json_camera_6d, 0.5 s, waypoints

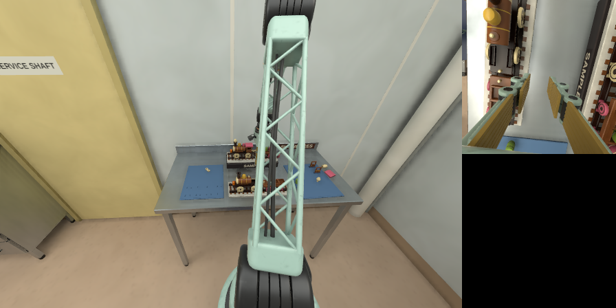R 185 64 1045, -1 83 55, -6 -55 83, 37. Base. Camera 1691, 0 -82 -57
{"arm": {"position": [0.185, 0.064, 1.045], "rotation": [-0.998, 0.024, -0.055, -0.059, -0.554, 0.831], "gripper": 0.037}, "base": [0.000, 0.000, 0.000]}

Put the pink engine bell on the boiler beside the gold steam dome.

{"arm": {"position": [0.232, 0.100, 1.127], "rotation": [-0.998, 0.035, -0.048, -0.059, -0.567, 0.821], "gripper": 0.037}, "base": [0.000, 0.000, 0.000]}
